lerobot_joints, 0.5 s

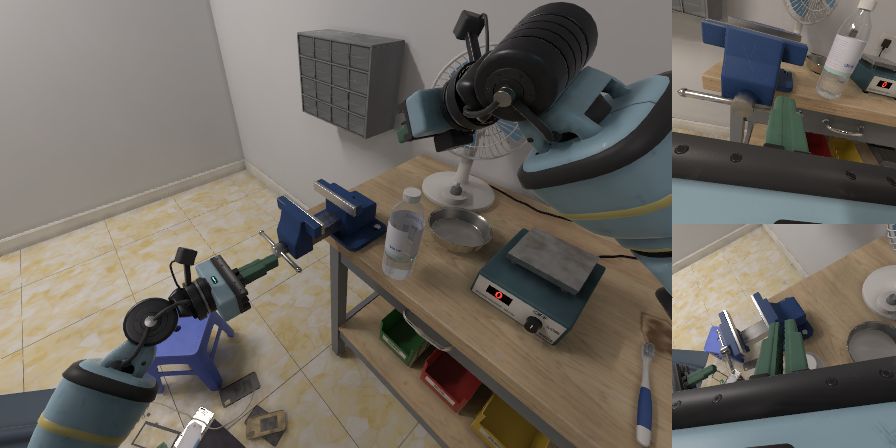R joints 105 23 -49 98 -132 84 32, 652 -74 312, 72 33 -61, 42 -91 1, 5. L joints 37 23 -9 107 -101 37 -50, 577 161 78, 70 -71 -6, -71 -71 0, 0. Torso joints 381. Camera 208 7 493, 76 6 -64, 7 -100 0
{"right_j1.pos": 105.4, "right_j2.pos": 23.2, "right_j3.pos": -48.7, "right_j4.pos": 98.4, "right_j5.pos": -132.2, "right_j6.pos": 84.0, "right_j7.pos": 32.4, "right_grip.pos": 4, "left_j1.pos": 36.9, "left_j2.pos": 23.1, "left_j3.pos": -9.4, "left_j4.pos": 107.3, "left_j5.pos": -100.6, "left_j6.pos": 37.0, "left_j7.pos": -49.5, "left_grip.pos": 0, "t1.pos": 381.2}

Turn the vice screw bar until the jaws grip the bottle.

{"right_j1.pos": 95.9, "right_j2.pos": 32.7, "right_j3.pos": -47.2, "right_j4.pos": 111.0, "right_j5.pos": -130.8, "right_j6.pos": 80.9, "right_j7.pos": 32.2, "right_grip.pos": 51, "left_j1.pos": 36.9, "left_j2.pos": 23.1, "left_j3.pos": -9.4, "left_j4.pos": 107.3, "left_j5.pos": -100.5, "left_j6.pos": 37.0, "left_j7.pos": -49.6, "left_grip.pos": 0, "t1.pos": 381.2}
